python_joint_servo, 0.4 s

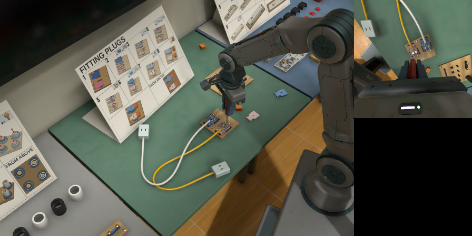R joints 13 13 -5 123 2 43 -71, 437 -119 873, 1 0 -100, 79 -62 1, 20. Torso joints 412. Base. Camera 147 788 1932, 30 -57 -76, -90 -44 -2
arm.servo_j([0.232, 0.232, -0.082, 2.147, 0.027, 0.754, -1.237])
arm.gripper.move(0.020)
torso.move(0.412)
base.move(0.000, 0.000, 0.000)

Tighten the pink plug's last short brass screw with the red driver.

arm.servo_j([0.223, 0.243, -0.094, 2.139, 0.035, 0.760, -1.164])
arm.gripper.move(0.015)
